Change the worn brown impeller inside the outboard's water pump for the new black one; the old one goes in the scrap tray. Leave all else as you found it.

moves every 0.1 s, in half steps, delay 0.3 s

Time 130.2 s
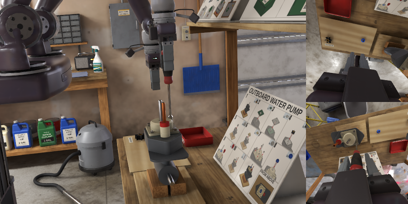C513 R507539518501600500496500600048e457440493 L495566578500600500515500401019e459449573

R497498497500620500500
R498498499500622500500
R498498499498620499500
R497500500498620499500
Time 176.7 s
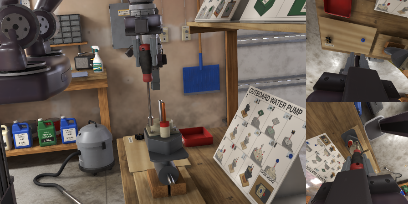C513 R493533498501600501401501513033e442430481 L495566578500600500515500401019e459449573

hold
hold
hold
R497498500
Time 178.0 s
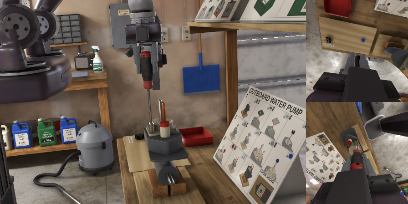C513 R493537499501600501401501513033e445432482 L495566578500600500515500401019e459449573

hold
hold
hold
hold
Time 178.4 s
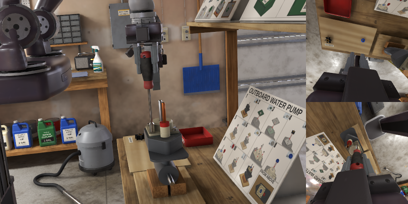C513 R493538499501600501401501513033e445432482 L496566578500600500515500401019e459450573

R501500498
R506502499
R501502498
R494500501
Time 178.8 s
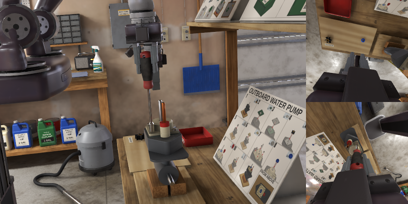C513 R493537499501600501401501513033e444432482 L495566578500600500515500401019e459449573

R488500498
R488500496
R494500498
R500500503
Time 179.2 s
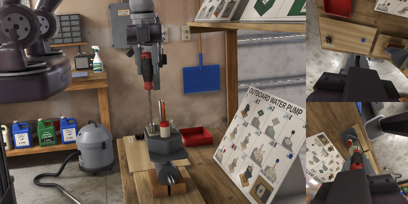C513 R493538499501600501401501513033e445432482 L496566578500600500515500401019e459450573

R502502507
R501502508
R497502503
R497502497
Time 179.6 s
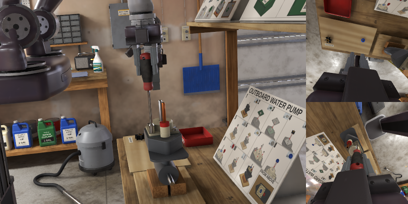C513 R493539499501600501401501513033e445432482 L495566578500600500515500401019e459449573

R499502492
R502500491
R500500497
R496502502
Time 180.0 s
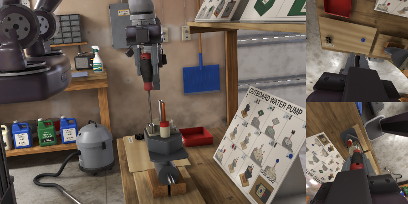C513 R493539499501600501401501513033e445433482 L495566578500600500514500401019e459449573

R495502503498500499500
hold
hold
hold
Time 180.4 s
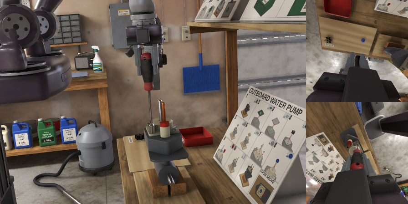C513 R493539499501600501401501513033e446433482 L496566578500600500515500401019e459450573

R496502499502454501500
R496502499502408501500
R496502499502388501500
R496502499502386501500
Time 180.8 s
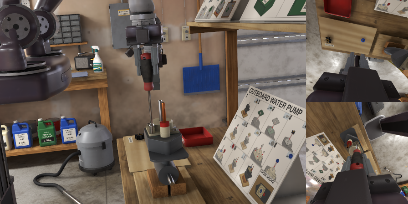C513 R493539499501600501400501510033e445433482 L495566578500600500514500401019e459450573

R496502499502386501500
R497502500502386501500
R497502500500386503500
R497502500500388503500
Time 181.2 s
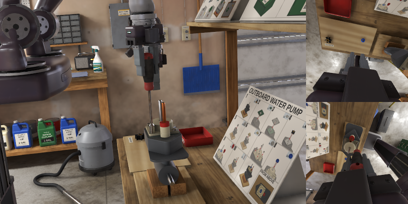C513 R493539499500600501424501435033e446433482 L495566578500600500515500401019e459450573

R496502499502388501500
R496502499502386501500
R496502499500388503500
R496502499500388503500
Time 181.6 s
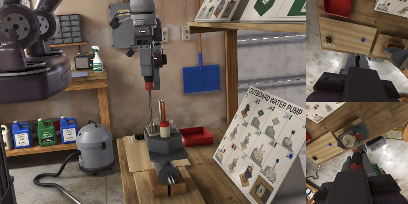C513 R493539499499600501496501400033e446433482 L495566578500600500515500401019e459450573

R496502499500386503500
R496502499500386503500
R496502499500388503500
R496502499500388503500
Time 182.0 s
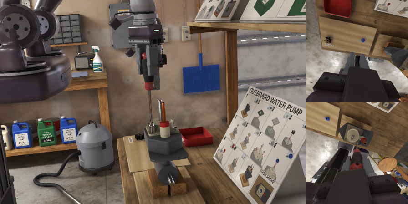C513 R493539498499600500571500429033e446433482 L495566578500600500515500401019e459450573

R496502499500388503500
R496502499500388503500
R496502499499386502500
R496502499499386502500
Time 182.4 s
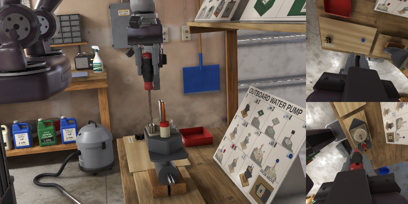C513 R493539498500600499600500504033e446433483 L495566578500600500515500401019e459449573

R496502499500386503500
R497502497500386503500
R497502497502386501500
R496502499500394500500
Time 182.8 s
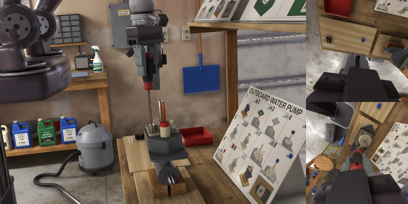C513 R493539499501600498565500576033e446433483 L495566578500600500515500401019e459449573

R496502499500434500500
R496502499500476500500
hold
R497502497499500502500
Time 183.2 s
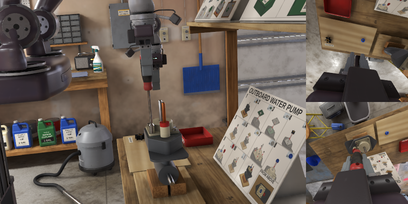C513 R493539499502600499493501600033e445432482 L495566578500600500515500401019e459450573

hold
hold
R498498499500500500500
hold
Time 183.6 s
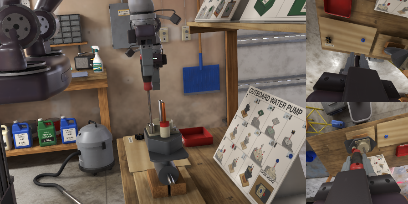C513 R493539499502600500488501599033e445432482 L495566578500600500515500401019e459450573

hold
hold
R496498499500500500515
hold
hold
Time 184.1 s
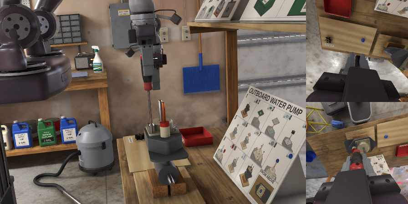C513 R493539499501600500488500599033e446432482 L496566578500600500515500401019e459449573

hold
R498500499500504500500
R498500499500538500500
R497500500500582500500
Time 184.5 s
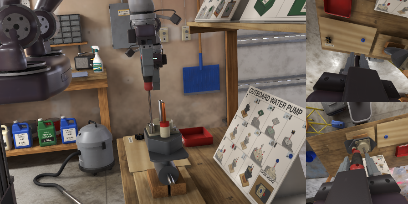C513 R493538498501600500488500599048e445432482 L495566578500600500515500401019e459449573

R497500500500608500500
R497500500500614500500
R497498500500614500500
R497498500498614499500
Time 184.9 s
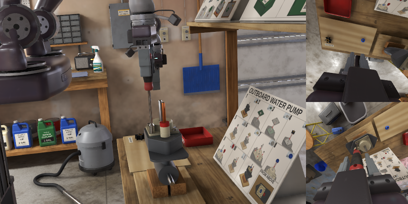C513 R493539499501600500527500596048e446432482 L496566578500600500515500401019e459449573

R496498499498614499500
R496498499500614500500
R498498499500612500500
R498500499500614500500
